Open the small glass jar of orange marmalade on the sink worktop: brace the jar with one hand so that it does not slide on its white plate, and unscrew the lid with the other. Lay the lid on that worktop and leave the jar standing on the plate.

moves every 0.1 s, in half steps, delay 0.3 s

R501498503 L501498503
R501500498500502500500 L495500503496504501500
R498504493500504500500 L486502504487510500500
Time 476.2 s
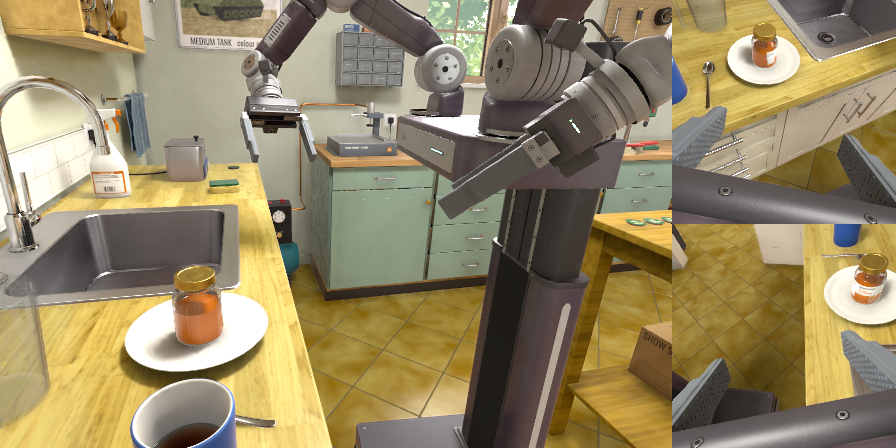C520 R476538454529563428409496460110e503452504 L535533365429566525539508592110e580430375

R494512481500508500500 L470506507475522498500
R490518467500512500500 L450510511461536498500
R485524455500516500500 L430514515448550500500
R482530446500522500500 L415518516437564498500
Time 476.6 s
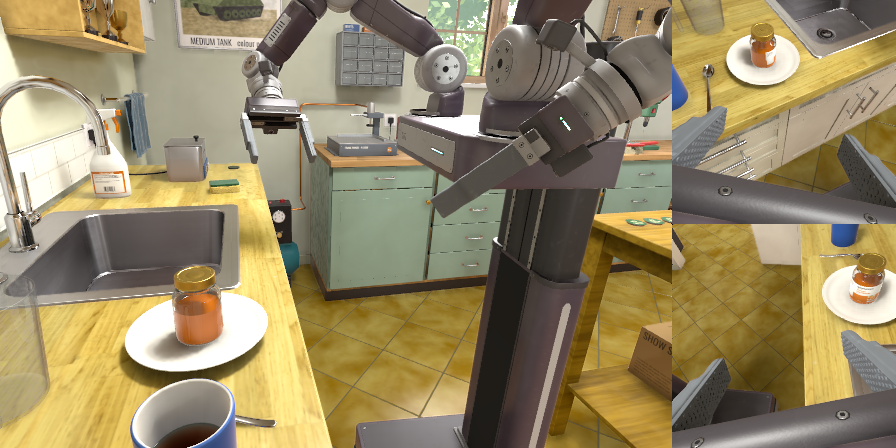C520 R476539453527563427408496462110e503452503 L533533366430567524544514589110e578430376

R482532439500524500500 L408520516434574495500
R482532439500524500500 L408520518436578496468
R482532439498524499500 L408520518439580495500
R482532439498526499500 L408520518443584494500
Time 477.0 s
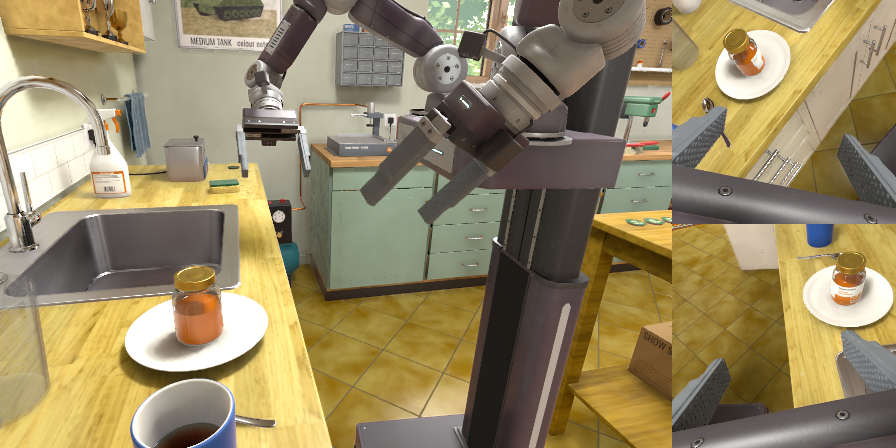C520 R472544442518563424403496474110e502453499 L517537368442578521574541553110e567427381

R482532439498526499500 L406520518447586493500
R480532439496524501500 L406520518453588491500
R480532439496524501500 L406522518457590490500
R479530441496524501500 L405522515459592489500
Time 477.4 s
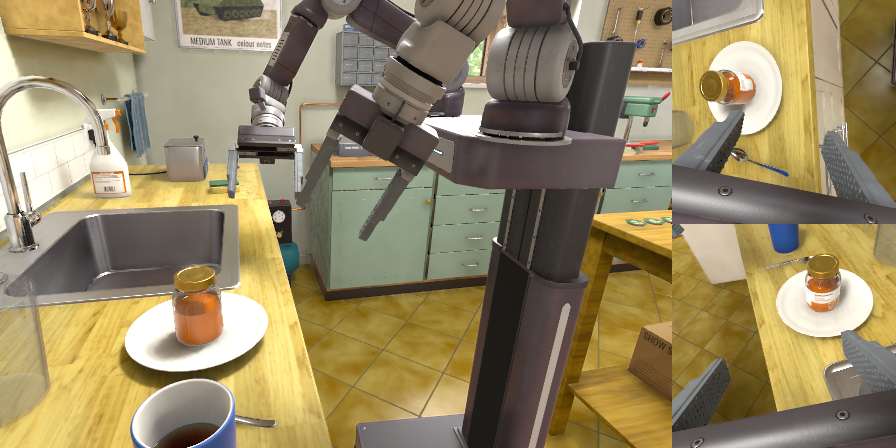C520 R468552429505562422400497492110e501457491 L497542372458590516588544482078e552428387

R481530441496524501500 L406524516465594486500
R481532441494526500500 L408526516470596484500
R481530443494524500500 L415528516476592484500
R483528448494522500500 L422528514480584483500
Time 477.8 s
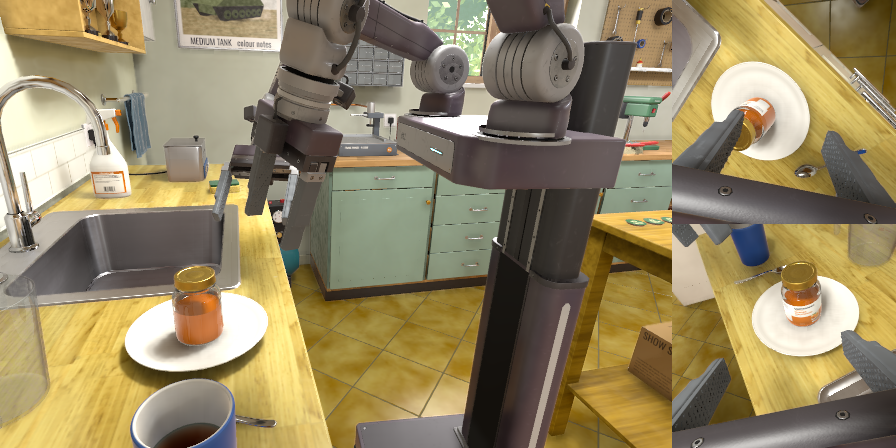C520 R464559415492560421400498509110e501462482 L477547375476597509557522420078e536435390

R485524455496518501500 L436524510485570487500
R488518465496514501500 L451518509491556489500
R493510477496510501500 L468512506494540492500
R498506487497508501500 L481508506495524496500
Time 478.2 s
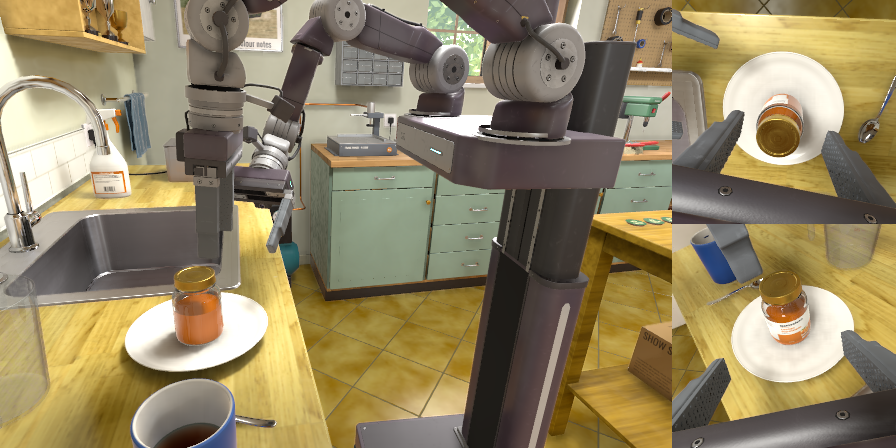C520 R460566403480558421403500525110e501470473 L459553378494600503497503400078e518451392

R500502494 L491504503496512499500
L497500503
hold
hold
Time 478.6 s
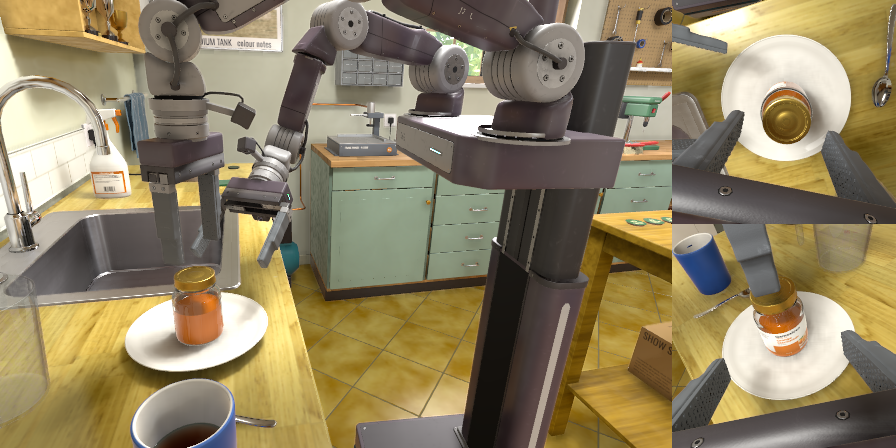C520 R458569398474556421405500531110e502474468 L452556379500600500471500404078e510463394

hold
hold
R503496503 L503496503
L503494503
R503496503
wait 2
